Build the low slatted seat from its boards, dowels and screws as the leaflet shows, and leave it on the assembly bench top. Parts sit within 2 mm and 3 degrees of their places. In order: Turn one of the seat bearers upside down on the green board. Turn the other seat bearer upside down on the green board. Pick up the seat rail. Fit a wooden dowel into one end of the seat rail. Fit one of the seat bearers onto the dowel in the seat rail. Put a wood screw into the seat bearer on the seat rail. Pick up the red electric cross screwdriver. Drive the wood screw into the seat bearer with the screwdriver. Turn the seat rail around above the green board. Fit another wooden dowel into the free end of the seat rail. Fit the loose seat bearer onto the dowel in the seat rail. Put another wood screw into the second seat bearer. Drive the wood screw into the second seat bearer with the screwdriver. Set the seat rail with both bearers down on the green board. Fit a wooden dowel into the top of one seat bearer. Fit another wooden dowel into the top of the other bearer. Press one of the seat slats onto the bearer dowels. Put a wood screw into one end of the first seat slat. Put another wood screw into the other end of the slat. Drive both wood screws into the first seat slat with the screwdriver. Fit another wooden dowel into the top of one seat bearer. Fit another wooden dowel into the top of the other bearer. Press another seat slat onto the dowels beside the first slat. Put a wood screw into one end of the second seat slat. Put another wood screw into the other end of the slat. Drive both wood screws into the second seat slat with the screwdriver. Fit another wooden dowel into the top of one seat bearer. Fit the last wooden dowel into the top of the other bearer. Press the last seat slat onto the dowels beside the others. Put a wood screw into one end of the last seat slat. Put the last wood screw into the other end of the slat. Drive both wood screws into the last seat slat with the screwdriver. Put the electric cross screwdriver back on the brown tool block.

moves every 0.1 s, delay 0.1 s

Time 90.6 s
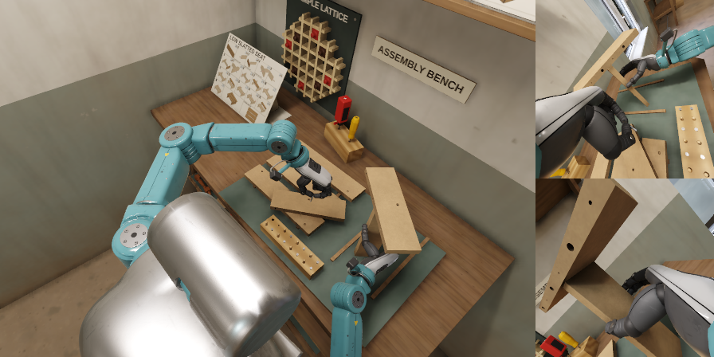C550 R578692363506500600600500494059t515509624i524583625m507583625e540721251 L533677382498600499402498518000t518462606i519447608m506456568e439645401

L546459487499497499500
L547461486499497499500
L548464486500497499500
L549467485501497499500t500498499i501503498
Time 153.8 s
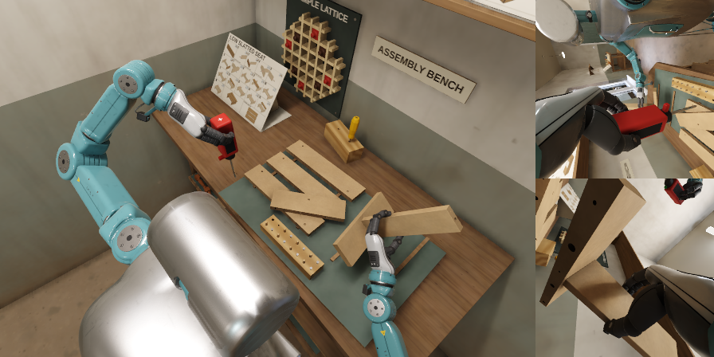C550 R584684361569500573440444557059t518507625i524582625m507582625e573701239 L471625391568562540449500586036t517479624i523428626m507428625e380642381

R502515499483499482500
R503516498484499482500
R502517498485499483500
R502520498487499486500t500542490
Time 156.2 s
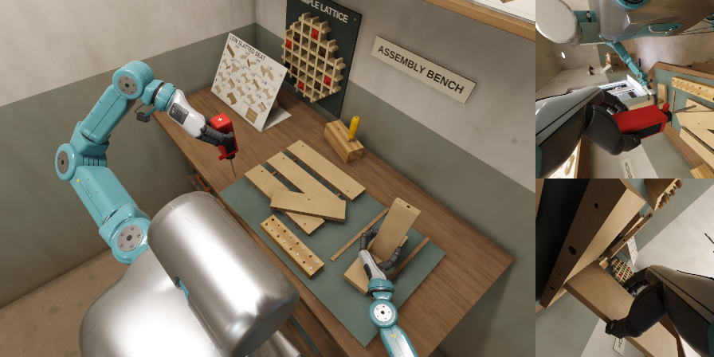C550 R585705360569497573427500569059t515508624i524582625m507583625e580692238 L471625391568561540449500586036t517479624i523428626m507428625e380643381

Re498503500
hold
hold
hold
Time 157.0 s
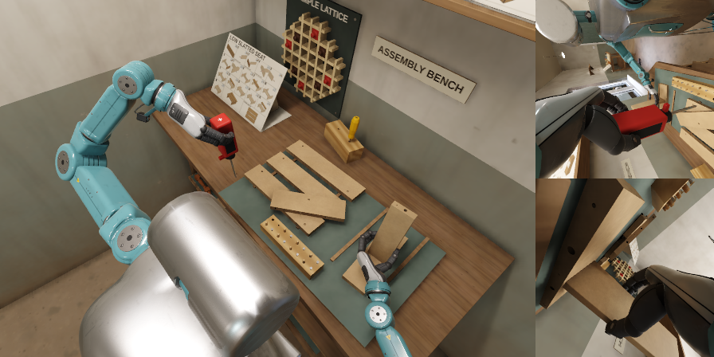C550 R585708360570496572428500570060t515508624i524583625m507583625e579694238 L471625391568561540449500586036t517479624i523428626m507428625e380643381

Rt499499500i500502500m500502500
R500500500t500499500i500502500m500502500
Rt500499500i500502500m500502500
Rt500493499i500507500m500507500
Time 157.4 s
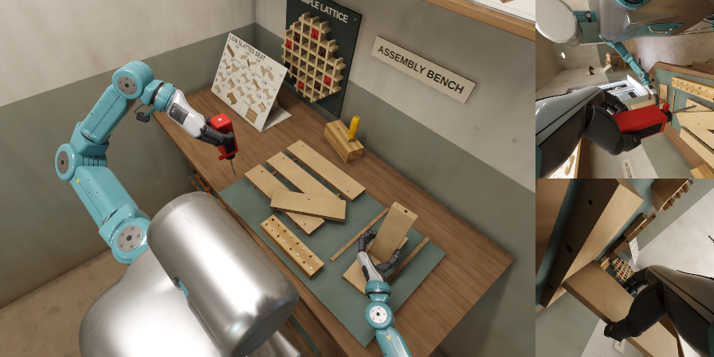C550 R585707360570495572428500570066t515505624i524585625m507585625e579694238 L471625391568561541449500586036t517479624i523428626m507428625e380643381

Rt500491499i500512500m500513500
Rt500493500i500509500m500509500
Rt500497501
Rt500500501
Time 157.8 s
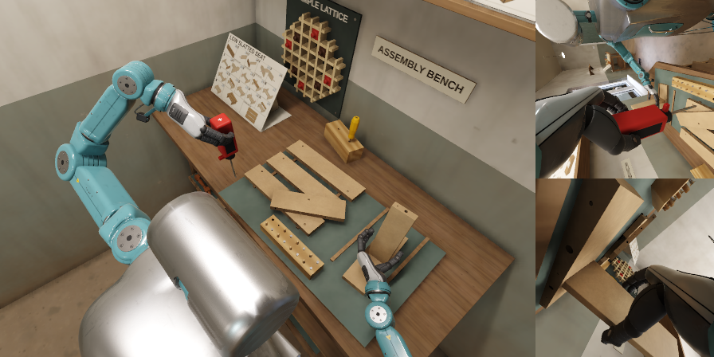C550 R585707360570495572428500570085t515496624i524596625m507597625e579694238 L471625391568561541449500586036t517479624i523428626m507428625e380643381

hold
hold
Rt500501500
R496500496
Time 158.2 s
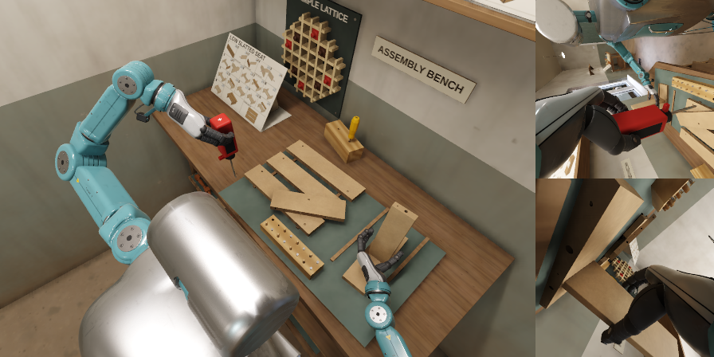C550 R585707360570495572428500570085t515496625i524596625m507597625e579694238 L471625391568561541449500586036t517479624i523428626m507428625e380643381

R489500489
R484498483
R481491480
R482484481e506488487
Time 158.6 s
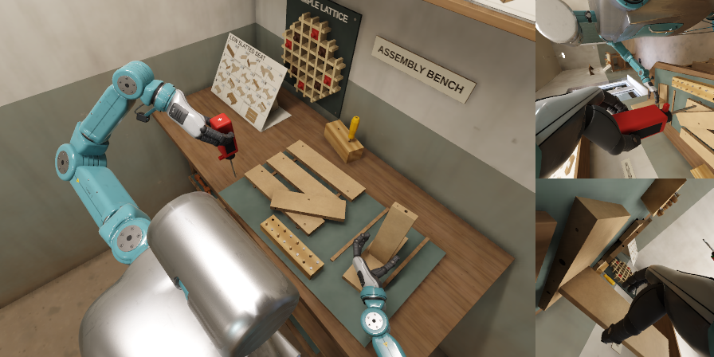C550 R580707355570496572428500570084t515497625i524596625m507597625e579693235 L471625391568561540449500586036t517479624i523428626m507428625e380643381

R485479484e508486490
R490482490e506489493
R495491495e503495497
hold
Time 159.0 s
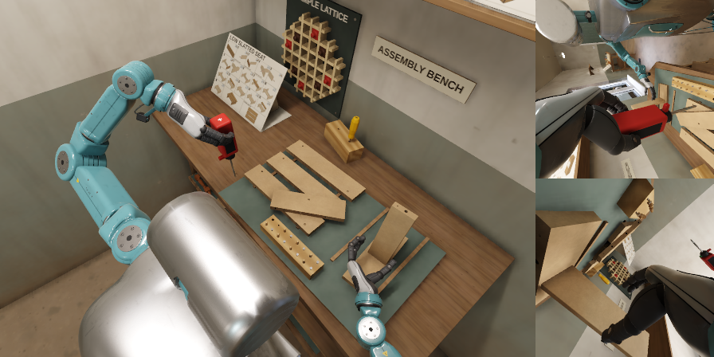C550 R574699349570496572428500570084t515497625i524596625m507597625e582688230 L471625391568561541449500586036t517479624i523428626m507428625e380643381

hold
L500499500
R499500501t500501500i500497500m499497500
R493498506497498505500t500507500i500491500m499492500
R486496511492497511500t500511500i500488500m500488500
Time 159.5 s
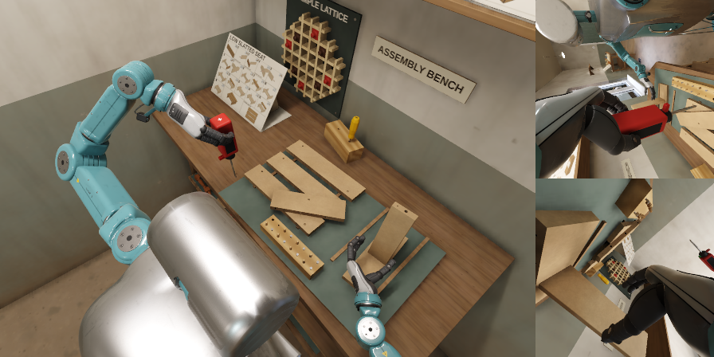C550 R574700349569496572428500570081t515498625i524594625m506595625e582688230 L471625391568561541449500586036t517479624i523428626m507428625e380643381

R479493517488495516500t500510500i500488500m500488500
R474493520485495518500t500510500i500488500m500488500
R468492523483495520500t500509500i500488500m500488500
R464493525482496522500t500509500i500488500m500488500e510469550
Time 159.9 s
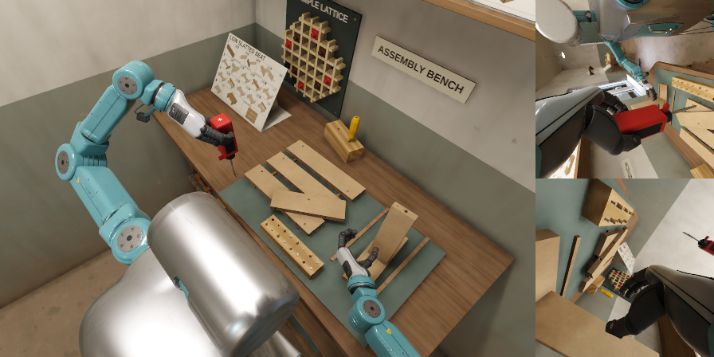C550 R564698357563524574425495565053t515511625i524578625m506579625e587681240 L471625391568561541449500586036t517479624i523428626m507428625e380643381

R459492526481497522500t500509500i500488500m500488500
R457492526480499521500t500510500i500495500
R453494527480500521500t500511500i500494500m500494500
R451495528480502521500t500503499m500497499
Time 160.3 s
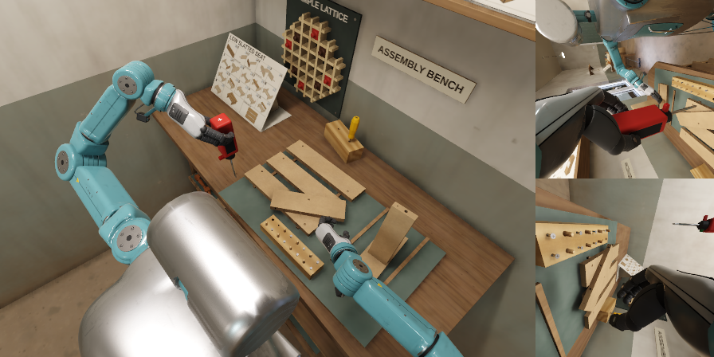C550 R547696367548560564425490566028t515523625i524566625m506566626e589669263 L471625391568561541449500586036t517479624i523428626m507428625e380643381

R449497527480504521500t501514496i499490498m500491497
R448499526480505520500t500505500i500499500m500499500e470485555
R447503525480507519500t501511498i499496499m500496499
R448507524480508519500t500496502i500503501m500503502
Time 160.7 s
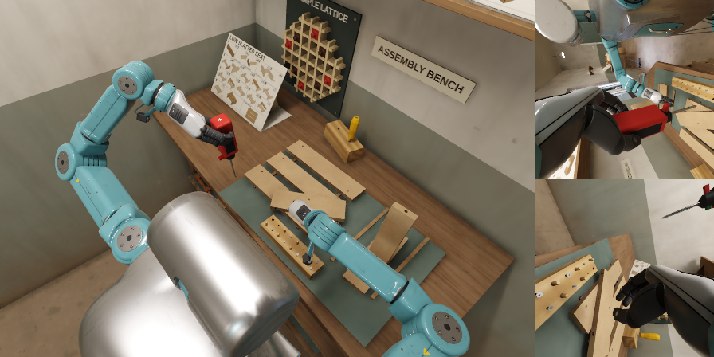C550 R525696378529587540433489573013t515533623i524560625m506560624e579662287 L471625391568561541449500586036t517479624i523428626m507428625e380643381

R451513521481510518500t500497501m500502501
R456519517482510517500m500503501e462495532
R464522513485510515500e469490524
R473525511488510512500i500501500e474497517
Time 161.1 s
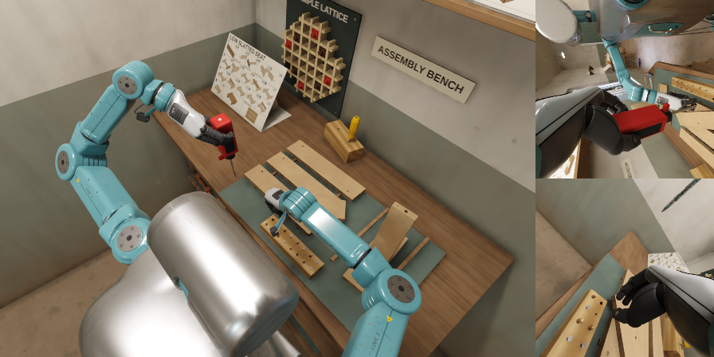C550 R504703385509599511446496584016t515531624i524562626m506563625e562661304 L471625391568561541449500586036t517479624i523428626m507428625e380643381

R483528506492507508500
R492528503496503504500
R498518501
hold
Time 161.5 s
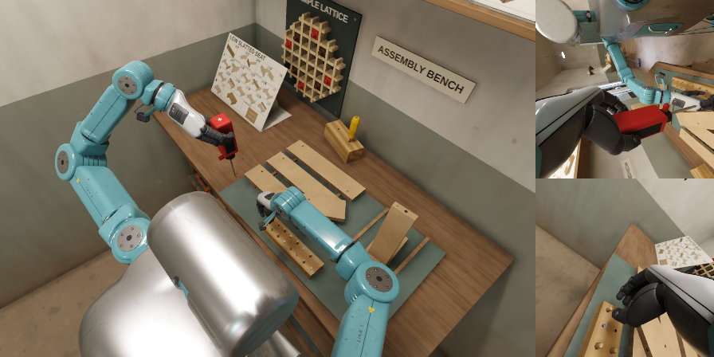C550 R497714387500600499454501589017t515531624i524563626m506563625e553663309 L471625391568561541449500586036t517479624i523428626m507428625e380643381

hold
hold
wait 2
R500510501
R499519502
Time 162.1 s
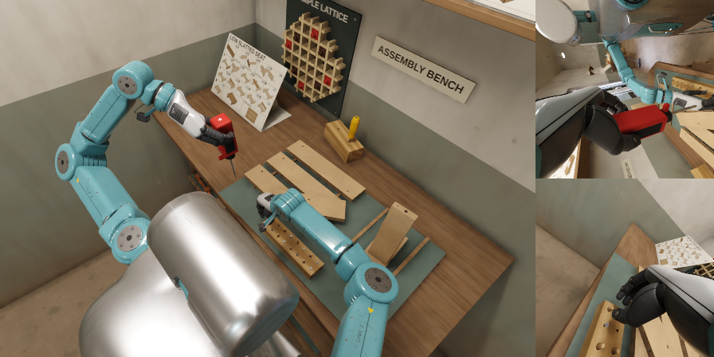C550 R497715387500600500453500588017t515531624i524563626m506563625e553664308 L471625391568561540449500586036t517479624i523428626m507428625e380643381

R499520501
R499515500
R500508500
R500503500
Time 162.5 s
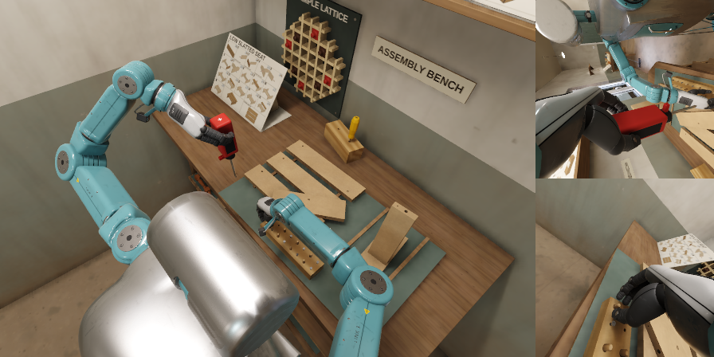C550 R497722387500600500453500588017t515531624i524563626m506563625e552668308 L471625391568561541449500586036t517479624i523428626m507428625e380643381

hold
hold
hold
Rt500505500i500495500m500495500
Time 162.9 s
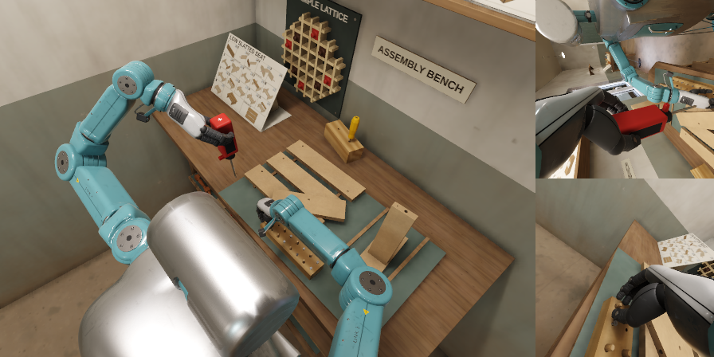C550 R497722387500600500453500588017t515531624i524563626m506563625e551668308 L471625391568561541449500586036t517479624i523428626m507428625e380643381

hold
Rt500506500i500494500m500495500
Rt500506500i500494500m500494500
Rt500506500i500494500m500495500
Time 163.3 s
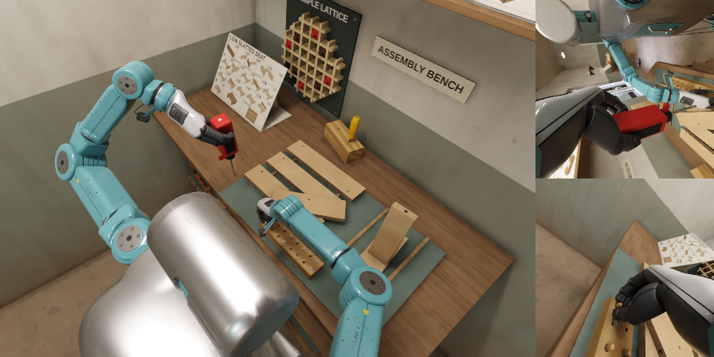C550 R497722387500600500453500588009t515534625i524558626m506558626e551668308 L471625391568561541449500586036t517479624i523428626m507428625e380643381

Rt500507499i500494499m500494499
Rt500505499i500498499m500499499
Rt500505498i500498499m500499499
R500501500
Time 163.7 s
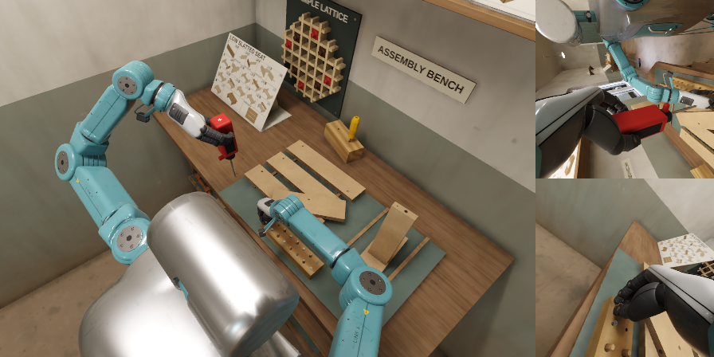C550 R497722387500600500453500588000t515537625i524552625m506553625e551668308 L471625391568561541449500586036t517479624i523428626m507428625e380643381

R500498500t500505499m500498500
R500494500t500504499
R500489500
R500485500
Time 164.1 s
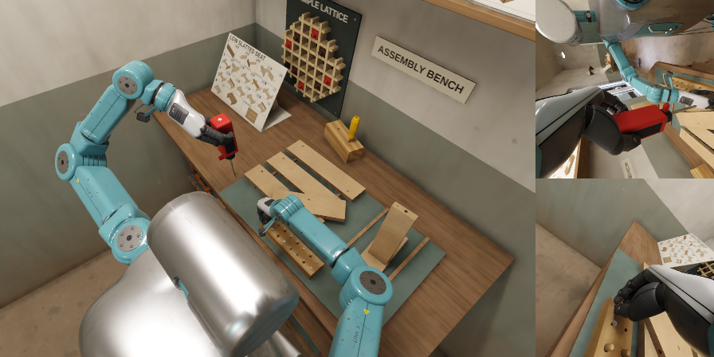C550 R497721387500600500453500588000t515539625i524552625m507553626e552668308 L471625391568561541449500586036t517479624i523428626m507428625e380643381

R500481500
R502475500
R504470499500501500500e507481501
R510464496500503500500e512477498
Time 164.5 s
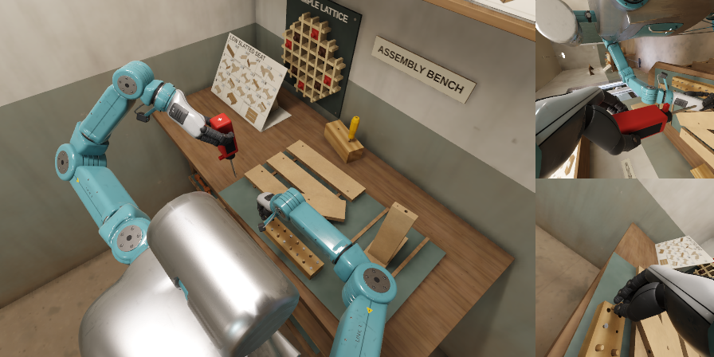C550 R497714387500600500453500588000t515539625i525553625m507553626e553664309 L471625391568561540449500586036t517479624i523428626m507428625e380643381

R520459493500505500500e519470494
R529456491500506500500e524465489
R536455489499507500500e526467485
R539455488499507500500e525473482
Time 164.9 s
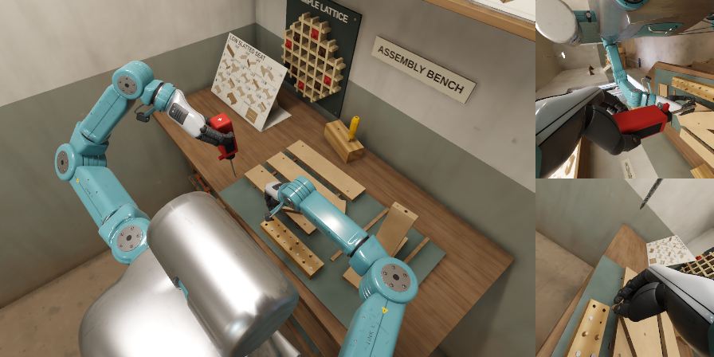C550 R505697385500600500459500591000t515539624i525553625m507553626e560652306 L471625391568561540449500586036t517479624i523428626m507428625e380643381

R541457487500507500500e524477480
R543459487500507500500
R544461486499507500500
R546462486499507500500
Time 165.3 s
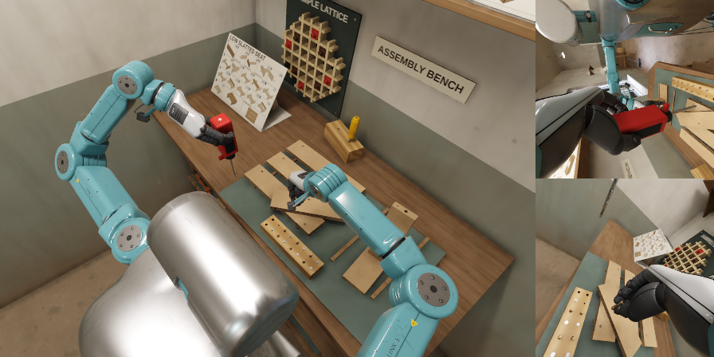C550 R522679380500600501469499595000t515539624i525553625m507553626e571642298 L471625391568561540449500586036t517479624i523428626m507428625e380643381

R547464485500507500500
R548466485500507500500
R549467485500507500500
R551469485499507500500
